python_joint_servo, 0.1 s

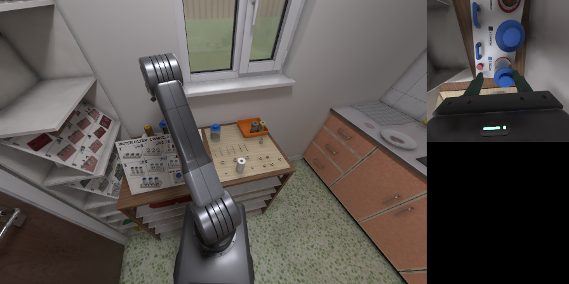R joints -30 54 55 0 71 -75, 650 262 217, 0 -1 -100, 97 25 0, 66. Torso joints 535. Base. Camera -87 3 777, 69 2 -72, 2 -100 0
arm.servo_j([-0.521, 0.942, 0.968, -0.008, 1.233, -1.304])
arm.gripper.move(0.066)
torso.move(0.535)
base.move(0.000, 0.000, 0.000)

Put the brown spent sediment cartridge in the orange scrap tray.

arm.servo_j([-0.591, 0.993, 0.867, -0.004, 1.283, -1.237])
